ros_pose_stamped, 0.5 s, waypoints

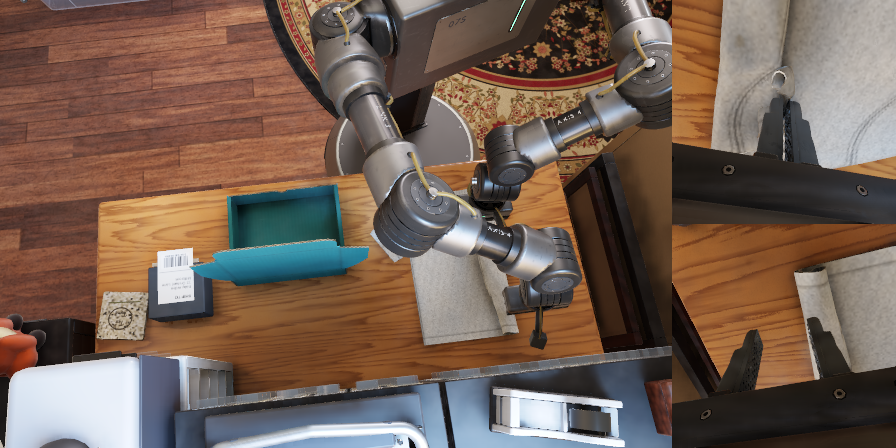R 644 -90 81, 12 15 -98, -29 -94 -18, 44. L 436 -107 47, 9 -6 -99, -29 -96 3, 4. Base. Camera 632 -484 1160, -27 9 -96, 40 92 -3
right_pose: {position: {x: 0.6441, y: -0.0904, z: 0.0814}, orientation: {x: -0.984, y: 0.151, z: -0.047, w: 0.082}}
right_gripper: {position: 0.0440}
left_pose: {position: {x: 0.4365, y: -0.1067, z: 0.0465}, orientation: {x: 0.987, y: -0.148, z: 0.050, w: 0.024}}
left_gripper: {position: 0.0043}
base: {forward: 0.0000, left: 0.0000, turn_left: 0.000}

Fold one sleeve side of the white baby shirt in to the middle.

right_pose: {position: {x: 0.6441, y: -0.0905, z: 0.0813}, orientation: {x: -0.984, y: 0.151, z: -0.047, w: 0.082}}
left_pose: {position: {x: 0.4319, y: -0.1127, z: 0.0282}, orientation: {x: 0.987, y: -0.148, z: 0.050, w: 0.024}}
left_gripper: {position: 0.0066}
base: {forward: -0.0001, left: 0.0000, turn_left: -0.001}
